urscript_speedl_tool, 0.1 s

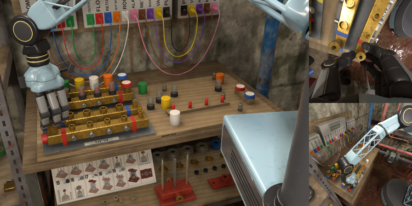R -323 516 861, 4 100 -3, 61 -5 -79, 25, tips 0 -25 176, 30 11 178, 0 24 177, -30 10 178. Camera 630, -1 48 88, 100 2 0

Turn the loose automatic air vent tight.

speedl(in_tool([-0.001, 0.001, 0.000, 0.00, -0.09, 1.78]), a=5)
rq_move(237)
set_thumb([0.000, 0.000, 0.000])
set_index([0.000, 0.000, 0.000])
set_middle([0.000, 0.000, 0.000])
set_ring([0.000, 0.000, 0.000])
